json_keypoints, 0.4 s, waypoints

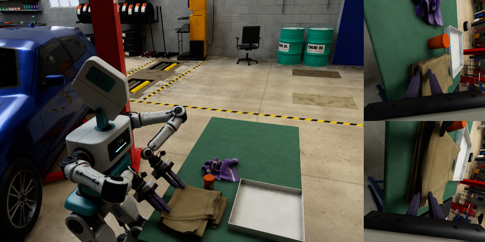R 422 -103 60, 72 0 -69, 69 -1 72, 24. L 431 89 60, 72 0 -69, 69 0 72, 24. Base. Camera 858 -1045 1022, -31 85 -42, 94 33 -3
{"right": {"points": [335.4, -102.9, 142.5, 407.2, -103.2, 43.7, 437.6, -103.6, 75.7]}, "left": {"points": [344.0, 88.9, 143.1, 446.1, 88.7, 76.2, 415.4, 88.9, 44.1]}, "base": [0.0, 0.0, 0.000]}

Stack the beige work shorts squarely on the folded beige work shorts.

{"right": {"points": [308.8, -102.2, 170.8, 354.7, -102.1, 57.7, 391.9, -102.4, 81.4]}, "left": {"points": [316.2, 89.6, 170.3, 399.9, 89.5, 81.5, 362.6, 89.7, 57.5]}, "base": [0.1, 0.0, 0.000]}
